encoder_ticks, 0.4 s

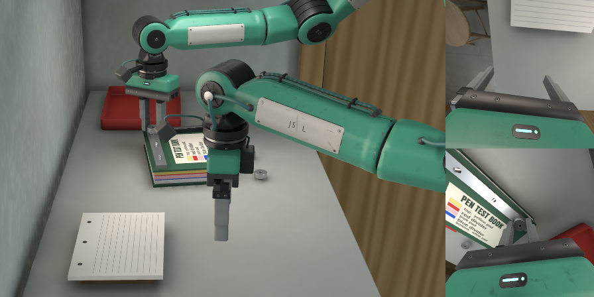R joints 46 6 -35 52 28 -90 -45, 717 -149 65, -1 0 -100, 92 -39 -1, 27. L joints 23 43 -29 99 48 -99 28, 540 358 121, 0 0 -100, 0 -100 0, 110. Torso joints 829. Base. Camera 509 1388 668, 3 -92 -39, -100 -4 3
2572,2118,1651,2634,2370,1021,1539,27,2310,2534,1720,3178,2596,926,2364,110,829,0,0,2048

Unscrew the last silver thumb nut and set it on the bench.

2605,2154,1541,2634,2469,1048,952,23,2310,2534,1720,3178,2596,926,2364,110,829,0,0,2048
